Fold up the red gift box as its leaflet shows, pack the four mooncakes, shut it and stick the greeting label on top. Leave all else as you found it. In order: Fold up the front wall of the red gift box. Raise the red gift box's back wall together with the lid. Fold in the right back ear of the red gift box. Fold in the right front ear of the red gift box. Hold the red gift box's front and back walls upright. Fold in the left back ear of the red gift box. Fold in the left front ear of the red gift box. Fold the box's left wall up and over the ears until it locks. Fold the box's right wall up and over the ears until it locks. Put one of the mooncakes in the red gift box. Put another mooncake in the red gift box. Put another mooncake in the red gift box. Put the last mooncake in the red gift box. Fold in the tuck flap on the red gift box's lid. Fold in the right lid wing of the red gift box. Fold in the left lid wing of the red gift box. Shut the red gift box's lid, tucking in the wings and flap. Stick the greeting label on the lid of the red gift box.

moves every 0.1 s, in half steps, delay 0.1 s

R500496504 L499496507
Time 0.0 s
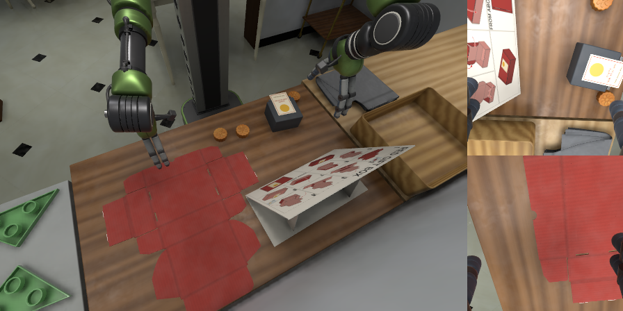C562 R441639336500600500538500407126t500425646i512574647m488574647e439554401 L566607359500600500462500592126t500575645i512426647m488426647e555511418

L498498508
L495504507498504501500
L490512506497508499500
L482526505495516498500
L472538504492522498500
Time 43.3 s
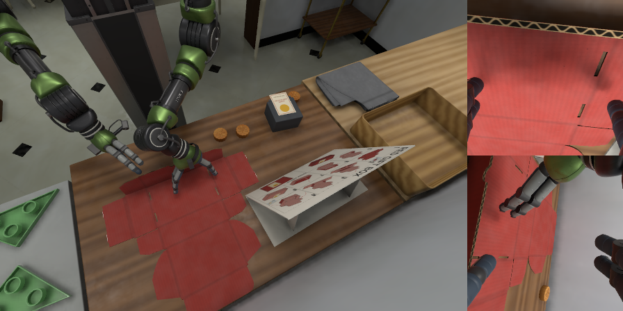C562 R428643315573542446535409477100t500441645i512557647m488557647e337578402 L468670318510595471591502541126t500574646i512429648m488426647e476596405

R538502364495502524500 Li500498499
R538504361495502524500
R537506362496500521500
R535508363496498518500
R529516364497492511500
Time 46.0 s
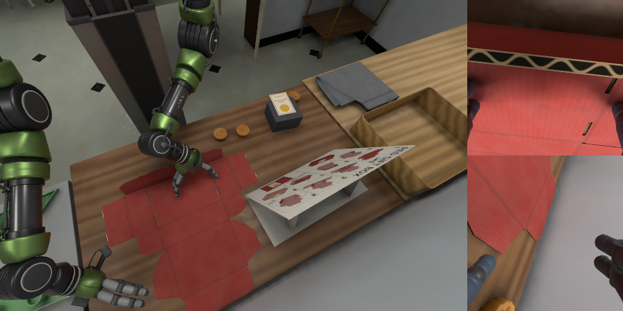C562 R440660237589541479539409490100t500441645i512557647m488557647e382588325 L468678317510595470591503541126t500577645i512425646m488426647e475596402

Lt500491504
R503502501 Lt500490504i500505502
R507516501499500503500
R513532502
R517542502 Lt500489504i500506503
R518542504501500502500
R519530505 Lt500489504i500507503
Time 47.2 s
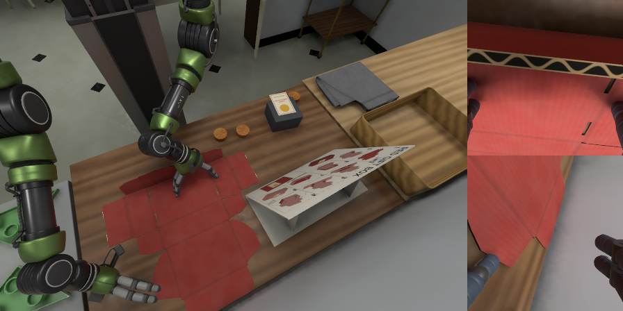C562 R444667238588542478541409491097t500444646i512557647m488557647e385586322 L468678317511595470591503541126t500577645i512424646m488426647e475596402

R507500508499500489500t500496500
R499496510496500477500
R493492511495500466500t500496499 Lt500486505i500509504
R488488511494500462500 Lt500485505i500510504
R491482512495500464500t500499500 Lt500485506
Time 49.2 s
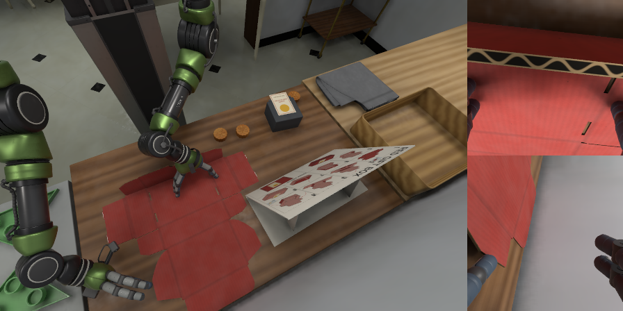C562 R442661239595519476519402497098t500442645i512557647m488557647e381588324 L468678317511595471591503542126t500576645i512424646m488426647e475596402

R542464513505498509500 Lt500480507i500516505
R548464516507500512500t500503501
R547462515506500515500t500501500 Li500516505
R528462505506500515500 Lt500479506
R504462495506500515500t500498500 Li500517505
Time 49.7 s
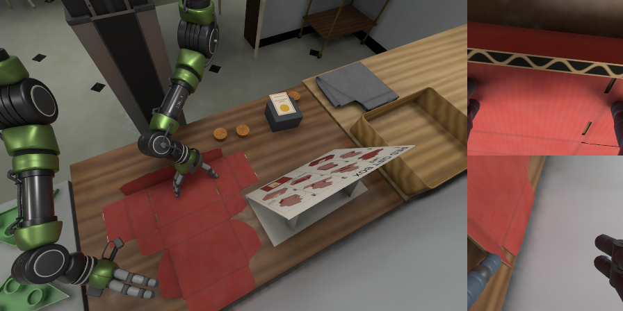C562 R449654241593528477528404494095t500445647i512557647m488557647e383590330 L468678317511595471590503543126t500577645i512424646m488426647e475596402

R492470491t500498500 Lt500479506
R491480492503500505500
Rt500500499 Li500519506
Lt500479507
Rt500499499 Li500520506
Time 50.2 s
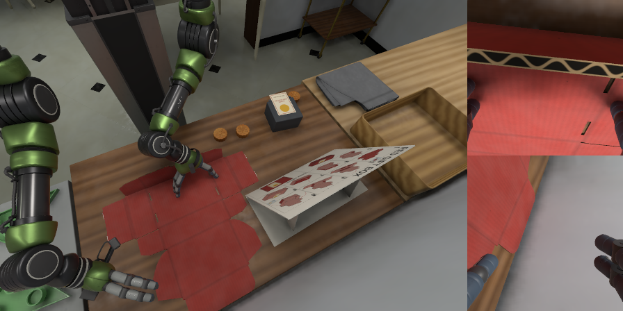C562 R448650241591534478533406492098t500443646i512557647m488557647e383591331 L469678317511595471590502543126t500576645i512424645m488426647e475596402

hold
R499500498t500495500i500504500m500504500 Li500521506
R486498496499500498500t500487500i500512500m500512500 Lt500478506
R472496495498500497500t500486501i500515500m500515500 Li500522506
R460500495498500492500 Lt500477507i500522507
R458508494497500490500t500495500i500505500m500505500
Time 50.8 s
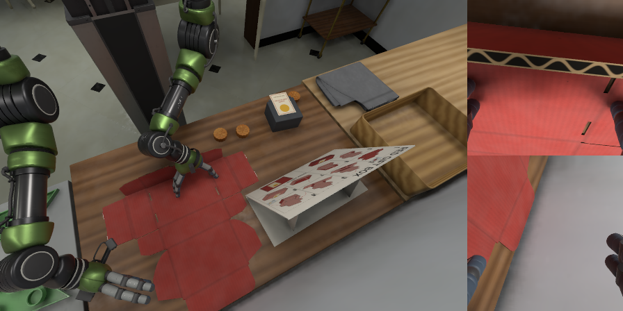C562 R446649240592533478532406492126t500428646i512571647m488571647e383591331 L469678317511595471590502543126t500576645i512424645m488426647e475596402

R460522495498500488500 Li500523507
R466532496497500486500
R471542498497500483500 Lt500477507i500524507
R474544499495500482500
R481534499 Lt500476507
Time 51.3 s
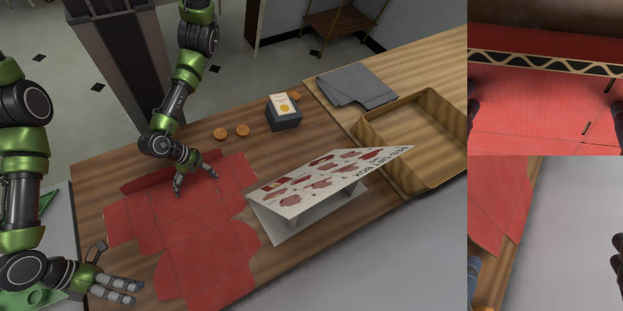C562 R439654239595524478523403495126t500425646i512574647m488574647e380590330 L468678317511595471590503543126t500576645i512424646m488426647e475596402

Li500525507
hold
Li500526507
R500502500
hold
R503504501502500499500 Lt500475507i500527507
R513516499501500497500
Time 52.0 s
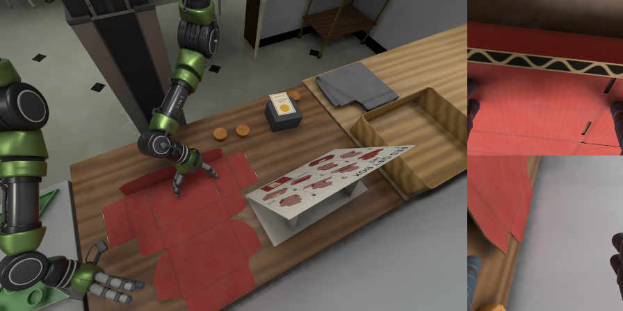C562 R437657239595519477519402496126t500425646i512574647m488574647e379589327 L468678317511595471590503543126t500576645i512424646m488426647e475596402

R528530500500498496500
R541530504 Li500528507
R552520510
R556508519 Lt500475507
R558498525 Li500529507
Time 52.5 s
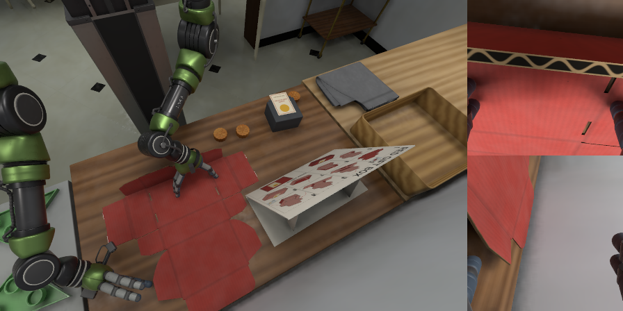C562 R442661240596517478517401496126t500425646i512574647m488574647e381587323 L468678317511595471590503543126t500576645i512424646m488426647e475596402

R558492529500500500500 Lt500474507
R556484535501498497500
R547466542498492492500 Li500530507
R531446551498486488500
R507432561497480483500t500501500
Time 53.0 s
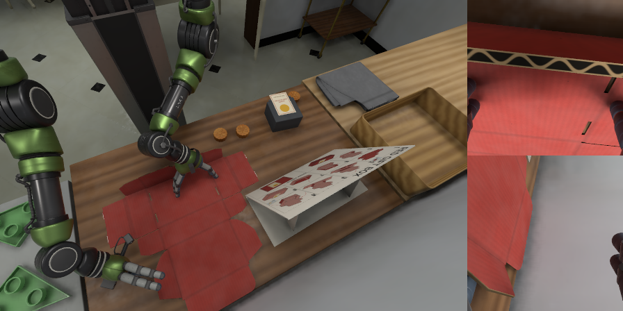C562 R453659245596517479516401497126t500424645i512574647m488574647e384590329 L468678317511595471590502543126t500576645i512424646m488426647e475596402

R482426570497476479500 Li500531507
R465432580500474475500 L501530506
R455440587501472474500t500504502
R452454585505468476500t500504502 Lt500474508
R455464578507464480500t500504502
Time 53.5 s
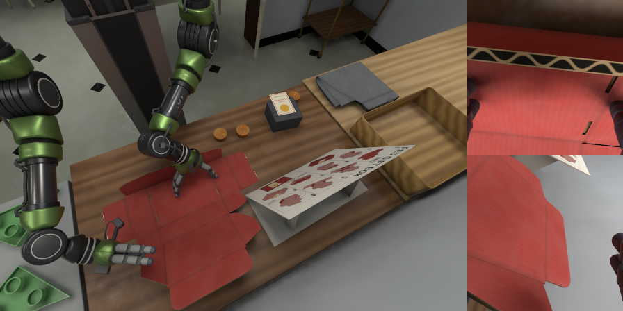C562 R450646258600505493505400501126t500423645i512574647m488574647e380593341 L468678317511595471591503542126t500575645i512425646m488426647e475596402

R461474566511458487500 Li500531507
R469480554513454490500
R476488546514452497500 Lt500474507i500532507
R482494542514452501500t500499500
R489504538511456507500t500498499
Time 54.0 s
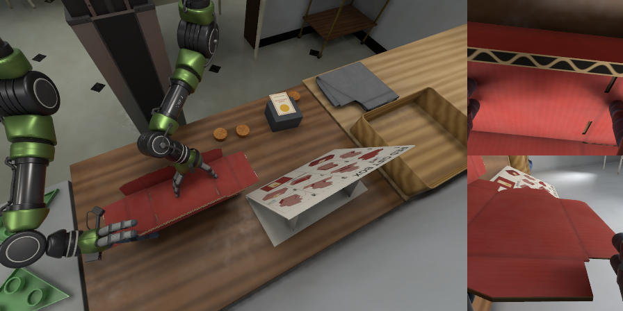C562 R442640271598496519496400496126t500428647i512574647m488574647e378593339 L468678317511595471590502542126t500575646i512425646m488426647e475596402

R499516535510460513500t500497499 Li500532508
R502532531505470513500t500496498
R501546530501480513500t500495498 Li500533507
R491552542494490510500t500495498 Lt500475506i500533507
R484550553491494508500t500495498
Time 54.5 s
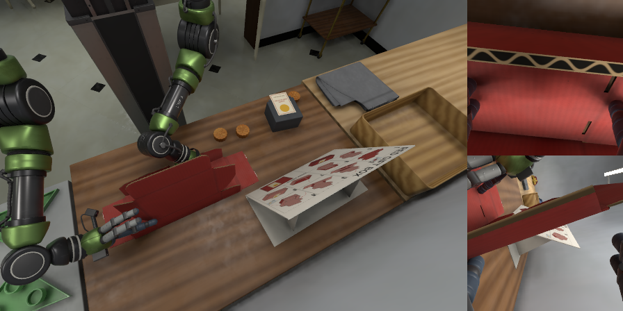C562 R441644279591500542504401490126t500428647i512574647m488574647e380591331 L468678317511595471590502542126t500575646i512425646m488426647e475596402

R481546556490498506500t500495498 Li500534507
R483542551491498505500t500495497
R488534536496500505500
Rt500491496
Rt500488495 Li500534507
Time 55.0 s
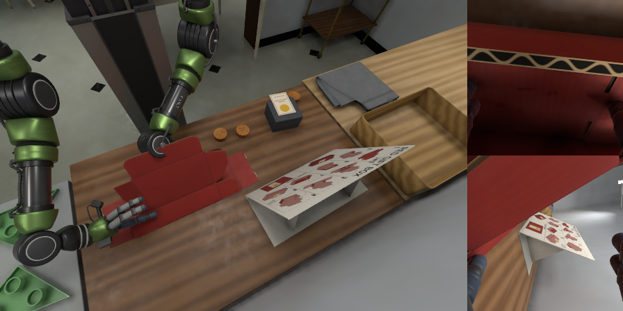C562 R438652287590506544508400498126t500431647i512574647m488574647e379593339 L468678317511595471591502542126t500575646i512425646m488426647e475596402

Rt500487495 Li500535507
Rt500485494 Lt500476506
Rt500484493
Rt500483492
Rt500482492 Lt500476507
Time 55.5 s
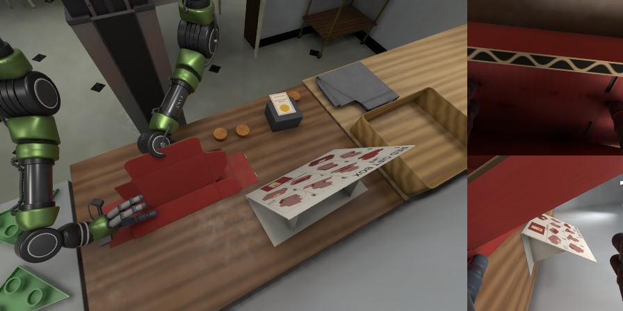C562 R438652288590507544508400499126t500431648i512574647m488574647e378593340 L468678317511595471591503542126t500575645i512425646m488426647e475596402

Rt500481491
Rt500480490 Li500535507
Rt500479490
Rt500479489
Rt500478489 Li500536506
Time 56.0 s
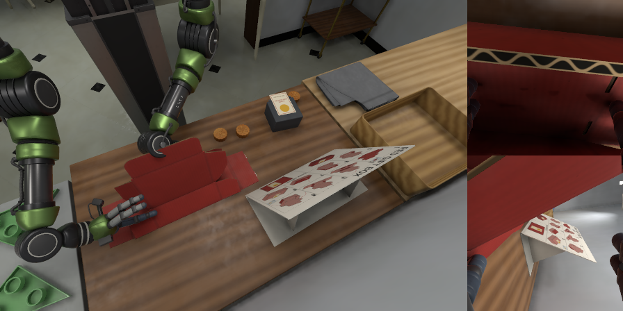C562 R438652288590507544508400499126t500430648i512574647m488574647e378593340 L468678317511595470591503542126t500575645i512425647m488426647e475596402

Rt500478488
Rt500477487
Rt500477487
Rt500476487
Rt500476486
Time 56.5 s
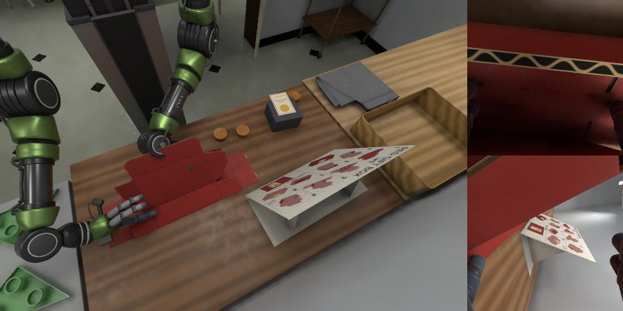C562 R438652288590506544508400498126t500429647i512574647m488574647e378593340 L468678317511595470591503542126t500575645i512426646m488426647e475596402

Rt500475486 Li500536507
Rt500475485
hold
Rt500475485
Rt500474485
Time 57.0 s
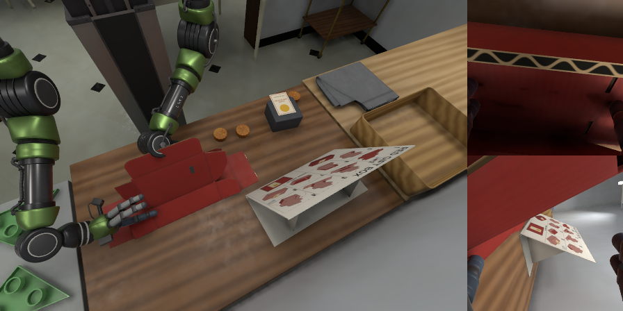C562 R438652288590506544508400498126t500428646i512574647m488574647e379593340 L468678317511595470591503542126t500575645i512426646m488426647e475596402

Rt500474485
Rt500474484
Rt500473484
hold
Rt500473484
hold
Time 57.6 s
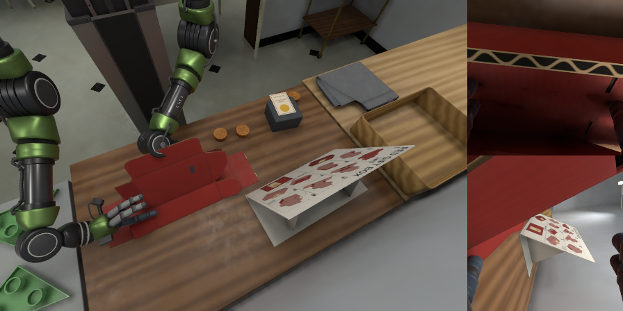C562 R438652288590506544508400498126t500426646i512574647m488574647e379593340 L468678317511595470591503542126t500575645i512426646m488426647e475596402

hold
Rt500475484 Lt500476508
hold
Rt500475485
Rt500475485 Lt500476507i500537508
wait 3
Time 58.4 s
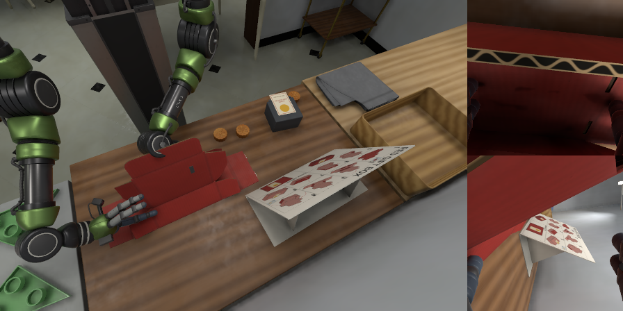C562 R438652288590506544508400498126t500427646i512574647m488574647e379593340 L468678317511595470591503542126t500575646i512426647m488426647e475596402

Lt500477506i500536507
Rt500474485
Rt500474484
Rt500474484 Lt500477506
Li500536506
Lt500477506
Rt500473484
Lt500477506
hold
Rt500473483
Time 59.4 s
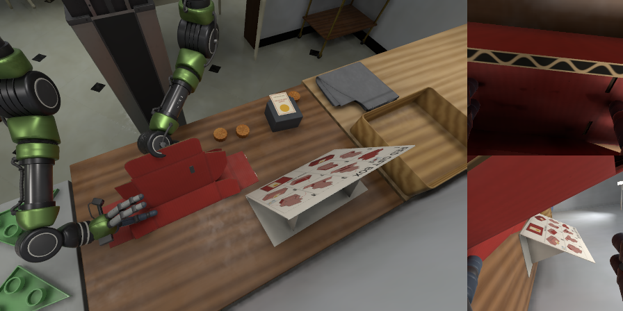C562 R438652288590506544507400498126t500426646i512574647m488574647e379593340 L468678317511595470591503542126t500575645i512426647m488426647e475596402

hold
Rt500474483
hold
Rt500475484
hold
hold
Rt500474484 Li500536506
Lt500478507
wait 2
Rt500473484
